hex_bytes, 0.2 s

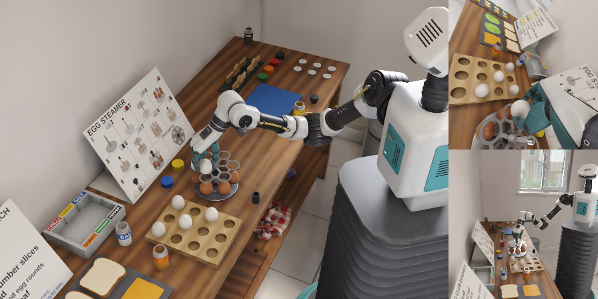R -75 1117 1169, 0 100 0, -89 0 -46, 22, tips 17 22 124, 15 72 125, 7 45 62, -10 43 56, -22 42 51. Base. Camera 1268, -1 67 74, 100 1 0

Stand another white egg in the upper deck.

80980989284A7D9800EF6800800800800800800800800800800800800800800800800800800
